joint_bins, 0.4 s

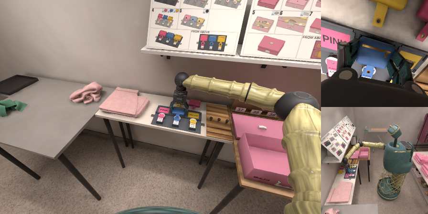R joints 90 31 83 89 90 84 -111, 818 -78 32, -1 0 -100, -19 -98 0, 82. Torso joints 596. Base. Camera 135 4 634, 76 5 -65, 6 -100 0

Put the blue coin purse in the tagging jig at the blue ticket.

128 128 128 128 128 128 128 172 128 128 128 128
